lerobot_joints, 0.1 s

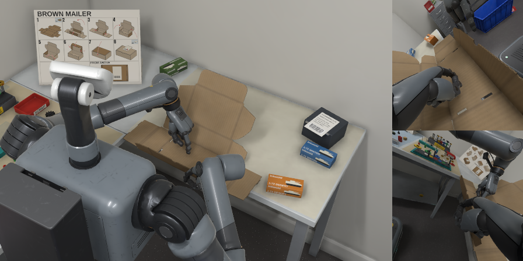R joints -1 32 -24 133 46 -79 -14, 411 -98 850, -7 5 -100, 52 85 0, 0, tips 35 77 94, 29 110 121, 6 40 64, -13 37 59. L joints 45 27 -38 78 67 -84 -53, 599 97 827, 1 23 -97, 5 97 23, 0, tips 36 -78 95, 30 -110 121, 6 -40 65, -13 -38 60. Torso joints 648. Base. Camera -505 -554 2035, 66 34 -67, 48 -88 2
{"right_j1.pos": -1.0, "right_j2.pos": 32.4, "right_j3.pos": -23.7, "right_j4.pos": 132.5, "right_j5.pos": 46.4, "right_j6.pos": -79.1, "right_j7.pos": -13.6, "right_grip.pos": 0, "right_thumb_x.pos": 35.2, "right_thumb_y.pos": 77.3, "right_thumb_z.pos": 94.2, "right_index_x.pos": 29.5, "right_index_y.pos": 109.8, "right_index_z.pos": 120.6, "right_middle_x.pos": 5.6, "right_middle_y.pos": 40.4, "right_middle_z.pos": 64.4, "right_ring_x.pos": -13.0, "right_ring_y.pos": 37.4, "right_ring_z.pos": 59.2, "left_j1.pos": 44.7, "left_j2.pos": 27.3, "left_j3.pos": -37.7, "left_j4.pos": 78.1, "left_j5.pos": 67.2, "left_j6.pos": -84.1, "left_j7.pos": -53.1, "left_grip.pos": 0, "left_thumb_x.pos": 35.7, "left_thumb_y.pos": -77.6, "left_thumb_z.pos": 94.6, "left_index_x.pos": 29.5, "left_index_y.pos": -110.0, "left_index_z.pos": 120.8, "left_middle_x.pos": 5.6, "left_middle_y.pos": -39.8, "left_middle_z.pos": 64.9, "left_ring_x.pos": -13.0, "left_ring_y.pos": -37.9, "left_ring_z.pos": 59.7, "t1.pos": 648.5, "forward.pos": 0.0, "left.pos": 0.0, "turn_left.pos": 0.0}

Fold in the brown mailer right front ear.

{"right_j1.pos": 0.9, "right_j2.pos": 33.9, "right_j3.pos": -22.1, "right_j4.pos": 130.8, "right_j5.pos": 50.4, "right_j6.pos": -80.2, "right_j7.pos": -17.4, "right_grip.pos": 0, "right_thumb_x.pos": 35.5, "right_thumb_y.pos": 76.9, "right_thumb_z.pos": 94.0, "right_index_x.pos": 29.8, "right_index_y.pos": 110.4, "right_index_z.pos": 120.6, "right_middle_x.pos": 5.6, "right_middle_y.pos": 40.4, "right_middle_z.pos": 64.3, "right_ring_x.pos": -12.9, "right_ring_y.pos": 37.4, "right_ring_z.pos": 59.1, "left_j1.pos": 45.2, "left_j2.pos": 26.5, "left_j3.pos": -39.9, "left_j4.pos": 76.6, "left_j5.pos": 64.9, "left_j6.pos": -83.7, "left_j7.pos": -52.4, "left_grip.pos": 0, "left_thumb_x.pos": 35.7, "left_thumb_y.pos": -77.5, "left_thumb_z.pos": 94.5, "left_index_x.pos": 29.6, "left_index_y.pos": -108.8, "left_index_z.pos": 121.3, "left_middle_x.pos": 5.6, "left_middle_y.pos": -39.8, "left_middle_z.pos": 64.8, "left_ring_x.pos": -12.8, "left_ring_y.pos": -37.9, "left_ring_z.pos": 59.7, "t1.pos": 647.7, "forward.pos": 0.0, "left.pos": 0.0, "turn_left.pos": 0.0}
